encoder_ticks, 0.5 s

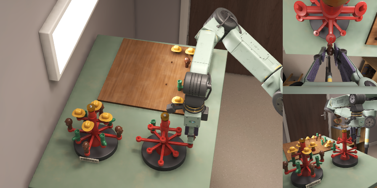R joints 28 112 -72 120 -62 95 85, 520 230 116, 1 -2 -100, 20 -98 2, 24. Torso joints 618. Base. Camera 300 1208 1320, 26 -65 -71, -93 -36 -2
2363,3327,1232,3417,1346,3126,3020,24,618,0,0,2048

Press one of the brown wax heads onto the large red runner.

2362,3317,1211,3429,1329,3110,3023,0,618,0,0,2048
